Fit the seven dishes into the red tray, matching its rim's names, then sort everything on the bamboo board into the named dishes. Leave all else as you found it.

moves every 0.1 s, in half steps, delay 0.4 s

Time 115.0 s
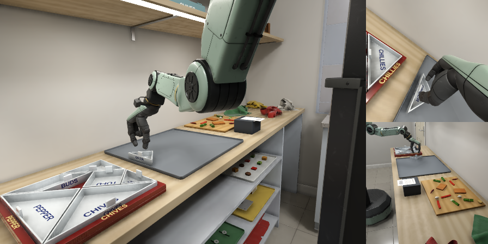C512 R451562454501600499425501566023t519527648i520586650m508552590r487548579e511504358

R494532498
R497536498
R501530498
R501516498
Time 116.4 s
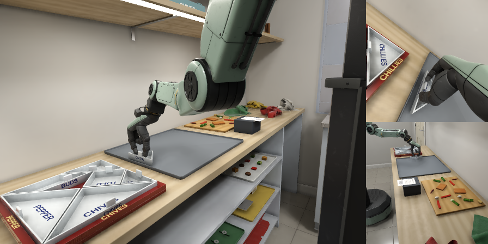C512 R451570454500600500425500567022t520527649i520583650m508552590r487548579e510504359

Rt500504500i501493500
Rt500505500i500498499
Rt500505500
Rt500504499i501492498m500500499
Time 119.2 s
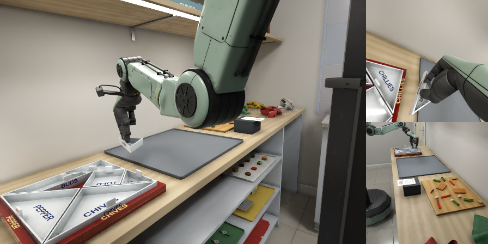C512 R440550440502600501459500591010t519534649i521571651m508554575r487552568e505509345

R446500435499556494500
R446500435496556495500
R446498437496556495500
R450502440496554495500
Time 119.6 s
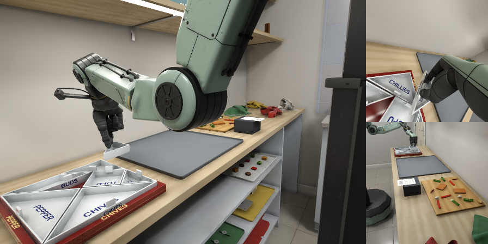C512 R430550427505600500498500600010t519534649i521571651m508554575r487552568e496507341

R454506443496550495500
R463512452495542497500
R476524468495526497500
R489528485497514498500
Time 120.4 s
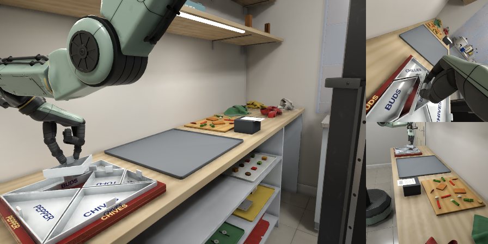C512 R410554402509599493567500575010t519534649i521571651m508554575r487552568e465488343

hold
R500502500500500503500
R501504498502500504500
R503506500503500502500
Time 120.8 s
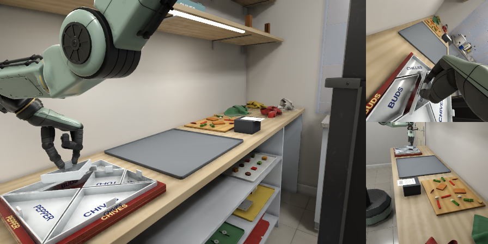C512 R410556401509599492568500573010t519534649i521571650m508554575r487552568e463486343

R501506498503500502500
R501508498503500502500
R500512500503500502500
R500518500
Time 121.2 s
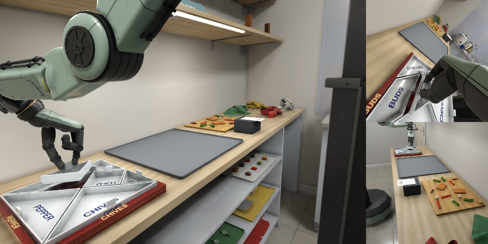C512 R410557401507600493568501573010t519534649i521571651m508554575r487552568e464487343

R500522500
R500526500t503519495
R500528500
R500526500
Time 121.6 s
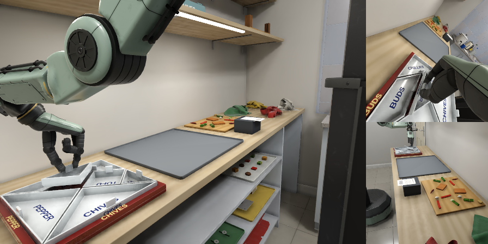C512 R410559401505600495568500573010t519534649i521571650m508554575r487552568e466489342

R498520499
R498512499
hold
hold
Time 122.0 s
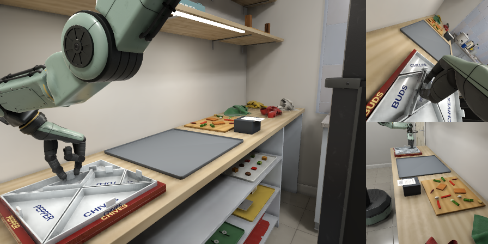C512 R410565401505600495568500573010t520534649i521571651m508554575r487552568e464487343

Rt502514496i502486496
Rt501505499i501495499
Rt500499500i500501500
hold
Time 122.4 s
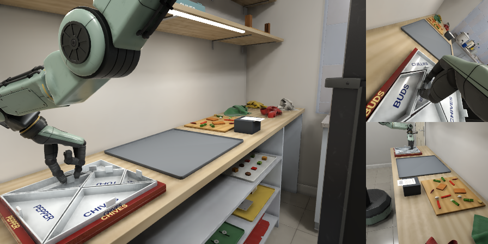C512 R409567401505600495568500573009t520534649i521571651m508554575r487552568e463486343

Rt500499500
Rt500499500i500501500
Rt500497500i499503500
Rt500493500i499509499m500498503r500498503
Rt500491500i499509499m500499505r500499506
Rt500491500m500499510r500499506
Rr500499507
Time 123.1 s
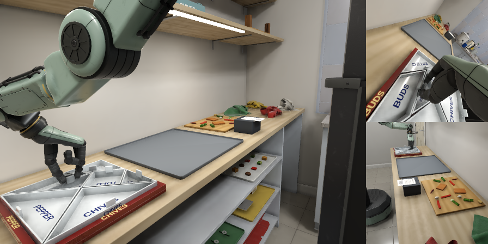C512 R409567401505600495568500573012t520533649i521574651m508554575r487552568e463486343

Rm500498505r500499506
Ri500499500m499499504r500498505
Rt500499500m499500503
hold
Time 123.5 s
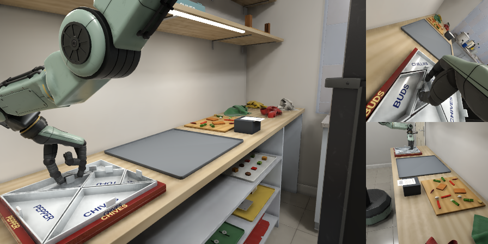C512 R409568401505600495568500573023t519525649i520583650m508553581r487551573e463486343

Rt501500500m500501502
Rt501501501
hold
Rt501502501
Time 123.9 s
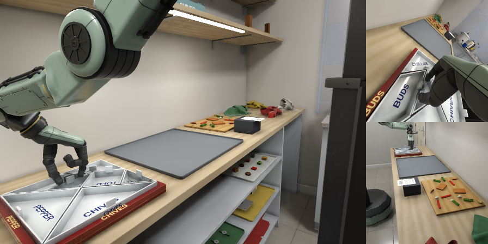C512 R409568401505600495568500573025t519524648i520583650m508551588r487548579e463486343

hold
Rt500502500
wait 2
Rt501502499
hold
Rt501502499
Rt500502500
R502498501t500502500
R500482500
R500462500
R500444500
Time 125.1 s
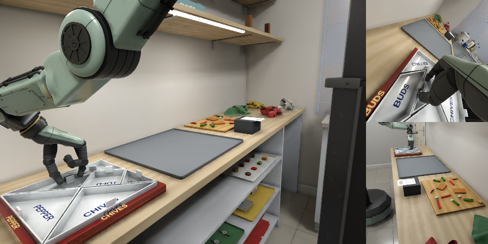C512 R409568401505600495568500573022t520526648i520583650m508552589r487548579e463486343

R500436500
R500444500t500502500
R500458500
R500478500
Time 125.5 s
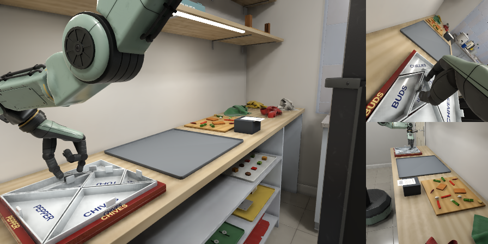C512 R409562401505600495568500573021t520528648i520583650m508552589r487548579e465488342

hold
hold
hold
B498500504
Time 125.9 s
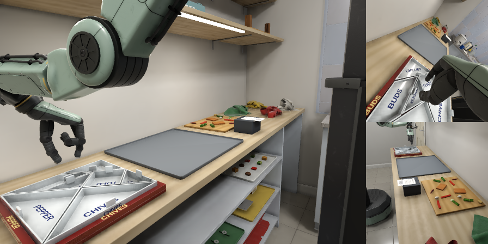C512 R409551401505600495568500573019t520529648i520583650m508552589r487548579e466490342

B494500511
B489500519
B484500528
R501498498502498501500 B479499536
B476499544
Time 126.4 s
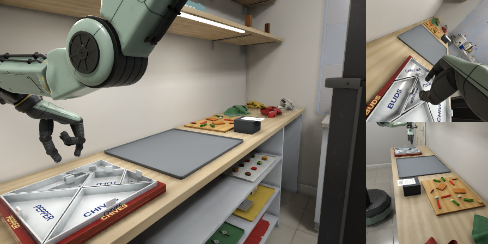C512 R409551401505600495568500573019t520529648i520583650m508552589r487548579e466490341

B473499549
R501500498 B469498554
B466498559
B464498562
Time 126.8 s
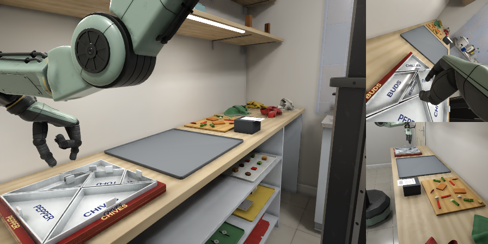C512 R410551392505600496562500578019t520530648i520583650m508552589r487548579e471490337

R502498501 B462497565
B461497568
B461497567
R500500500 B461497566
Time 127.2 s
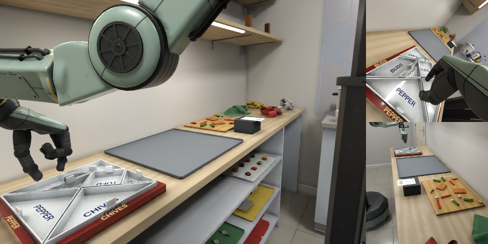C512 R412551372506600497549500587019t520530648i520583650m508552589r487548579e482490328

B461497566
B461497563
B463497560
B466497556
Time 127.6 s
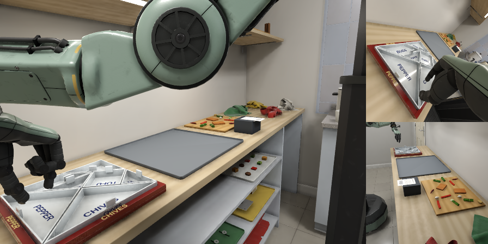C512 R420551349506600498530500595019t520530648i520583650m508552589r487548579e497490319

B468498551
R497502500 B471498545
B475498541
B479498535
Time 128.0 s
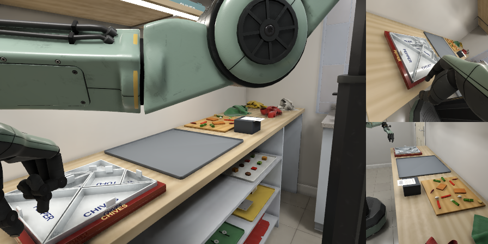C512 R432551327506600500511500599019t520530648i520583650m508552589r487548579e514490313

R500500500 B483499527
B487499520
B491499514
R499502502
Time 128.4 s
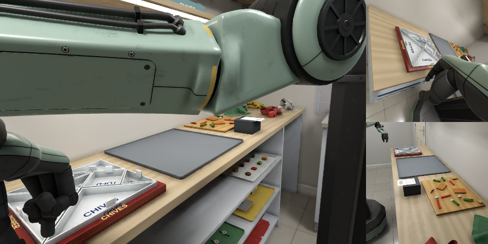C512 R444551313506600501495500600019t520530648i520583650m508552589r487548579e527490312

B497499502
R498500499 B491499501
B483499501
B476499498
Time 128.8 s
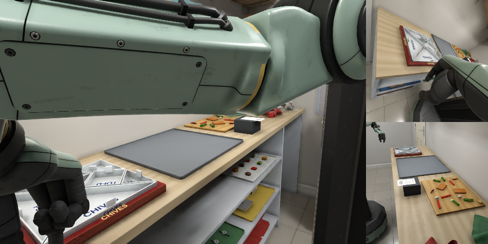C512 R450551308506600501489500599019t520530648i520583650m508552589r487548579e533490312

B468499496
B461500495
B456500495
B451500496
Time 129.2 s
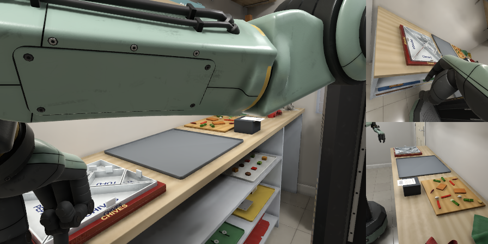C512 R452551310507600501488499599019t520530648i520583650m508552589r487548579e535490315

B447500496
B443500496
B440500496
B439501496
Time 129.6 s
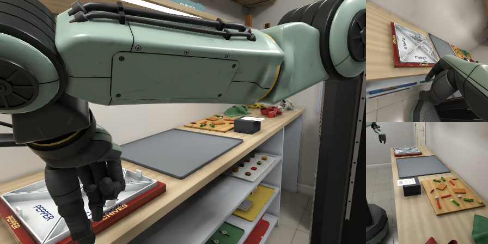C512 R459551322506600501488500599019t520530648i520583650m508552589r487548579e543490329

B439501497
B438501499
B440501499
B442501499
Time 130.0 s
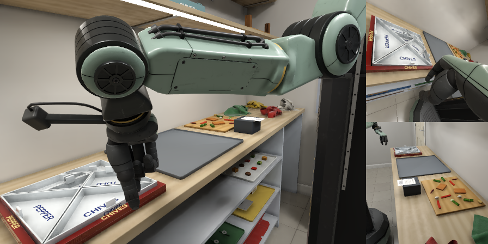C512 R472551347506600501488500599019t520530648i520583650m508552589r487548579e555490352

B446501501
B450501501
B455500501
B461500502
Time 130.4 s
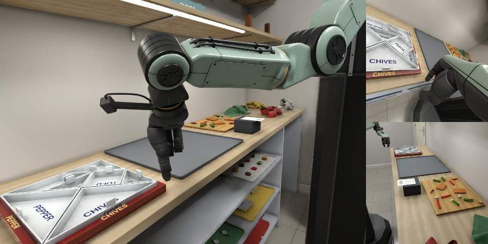C512 R485551372506600501488500599019t520530648i520583650m508552589r487548579e568490376

B467500501
B474500500
B482500500
B489500500
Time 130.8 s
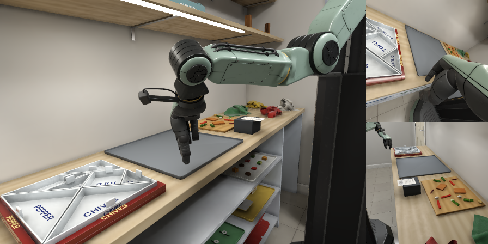C512 R496551392506600501488500599019t520530648i520583650m508552589r487548579e578490396

hold
B500500498
B501500494
B501500490
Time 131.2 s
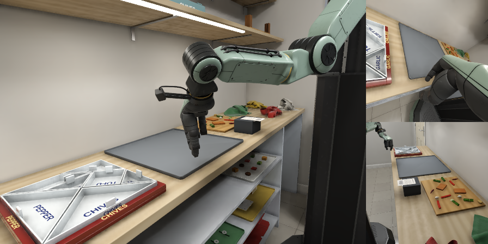C512 R501550402506600501488500599019t520530648i520583650m508552589r487548579e584490406

B501500485
B502500480
R499500502 B502500476
B502500472
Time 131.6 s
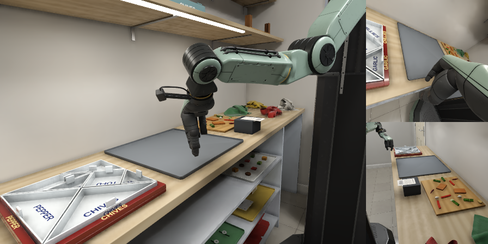C512 R501551404506600501489500599019t520530648i520583650m508552589r487548579e584490408

B502500468
B502500464
R500500503 B502500460
R500500503500502500500 B503500457
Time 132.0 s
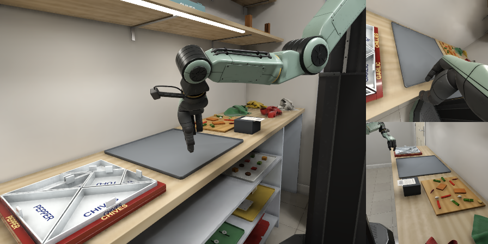C512 R498551413506600501495500600019t520530648i520583650m508552589r487548579e581490412

B503500454
B503500451
B504500447
B504500444
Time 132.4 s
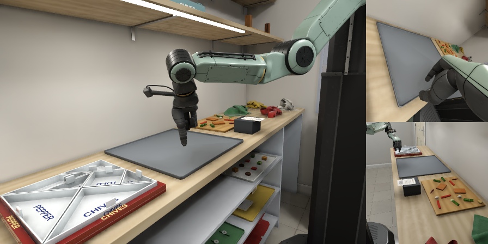C512 R494551430507600500506500600019t520530648i520583650m508552589r487548579e577490420

B504500442
B504500440
B504500438
B504500435
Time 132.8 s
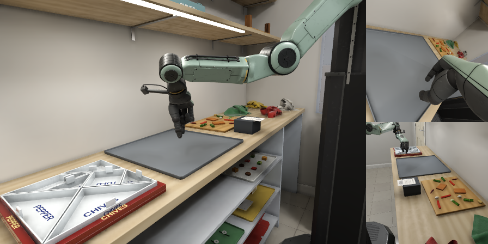C512 R492551454506600499522500598019t520530648i520583650m508552589r487548579e571490431

B504500434
B504500433
B505500432
B505500431
